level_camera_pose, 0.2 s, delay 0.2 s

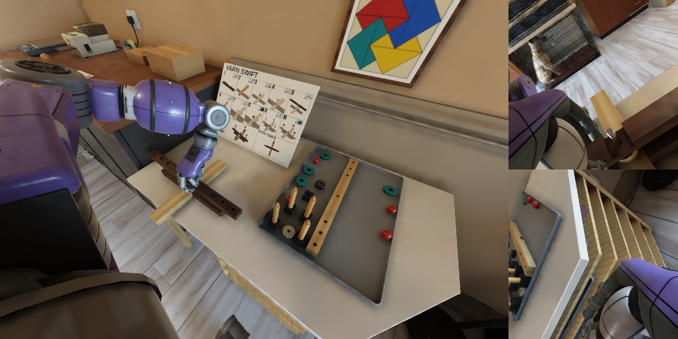R 79 491 -76, -52 15 84, 69 66 31, 5, tips 15 37 124, 21 56 125, 4 56 125, -13 57 121. L -186 440 357, -4 100 3, 59 0 80, 24, tips 15 -28 124, 24 -66 125, 6 -67 125, -10 -43 55. Base. Head 45 47. Camera 508, 0 73 68, 100 0 0
R520623231448515584569566531005t500500500i500500500m500500500r500500500 L453610339496600503559500580024t500500500i500500500m500500500r500500500 B500500500 E500500

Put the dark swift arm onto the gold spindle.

Rm499500501 L453610339496600503559500580027t500501500i500499500m500499500
